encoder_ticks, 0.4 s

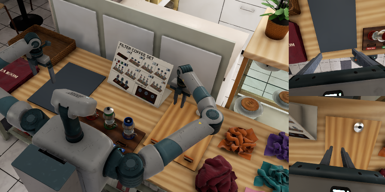R joints 92 32 -91 79 -88 91 -126, 705 -212 133, -1 0 -100, -12 -99 0, 36. L joints 108 87 -89 114 99 -106 28, 423 543 236, 0 0 -100, 0 -100 0, 128. Torso joints 644. Base. Camera -389 -498 1381, 62 29 -73, 46 -89 3
3092,2413,1015,2951,1044,3078,614,36,3272,3041,1036,3348,3170,837,2371,128,644,0,0,2048

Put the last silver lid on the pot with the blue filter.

3057,2396,1011,2727,1023,3045,432,36,3271,3041,1036,3348,3170,837,2371,128,644,0,0,2048
